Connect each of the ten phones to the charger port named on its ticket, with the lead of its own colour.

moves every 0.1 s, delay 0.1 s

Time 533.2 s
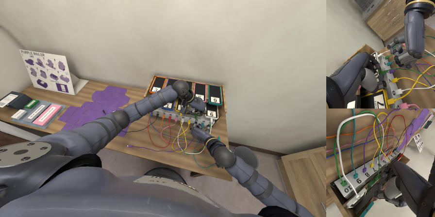C555 R559638317535532588411540520011t517528607i517566608m506544574r490540566l479539560e618607215 L550632333501600508401500512007t517469606i518437607m506457574r490460566l479461559e454605308 E514555

R521496496485506511500t501500500i500499500m500500501r500500501l501500500 L499492492518502504500t501495498i501507498m500500499r500500499l501500500
R521498498485505511500t501502500r500500501 L499492492518503504500t500505503i499496503m500500502r500500502l500500502
R521500498485505510500t500500501l500500501 L500492492518504504500l500500501
R521503498484504510500 L500491492518504503500t499504502
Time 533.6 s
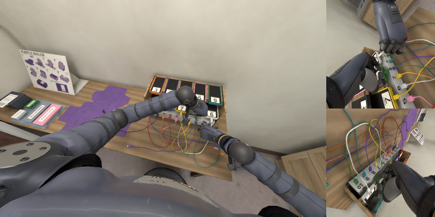C555 R567636314535551578407532520009t517529606i518562607m506543573r490540566l479539559e627596217 L549629331496595530401492513000t518464604i519443605m506457573r490460565l479461559e454604309 E514555

R520507498484503511500 L500492491518504503500
R520509498484503511500 L500493492518504504500
R520510497484503511500 L500492492518505504500
R520511497484502511500e507487504 L500492491518506503500
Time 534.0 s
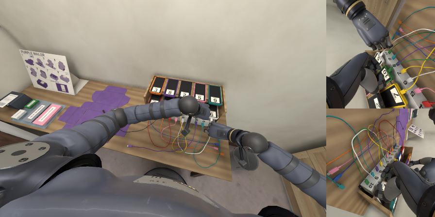C555 R575639313529572562404522519010t517529606i518564608m506544575r490540566l478539560e634586220 L549625328494584555403483516005t518468606i518438608m506457574r490460566l478461560e454604310 E514555

R520512497484502511500 L499492491517506503500
R519512497484501510500 L499492492517506503500
R520514498484501510500 L499492493517506503500
R519517498484500510500 L499493492517507503500
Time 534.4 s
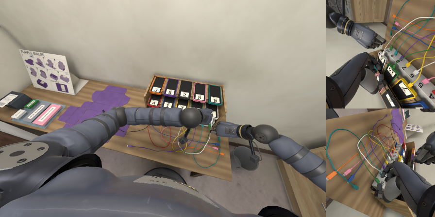C555 R585645311517590540402511518010t517529606i518564608m506544575r490540566l478539560e636581222 L549620325496564577406473518005t518468606i518438608m506457574r490460566l478461560e455602311 E514555

R519521498484500510500 L500493492517507503500
R519523499484500510500 L500493493517507503500
R518526499485499509500 L500494493515507502500
R516526499487499508500 L499495494512506502500
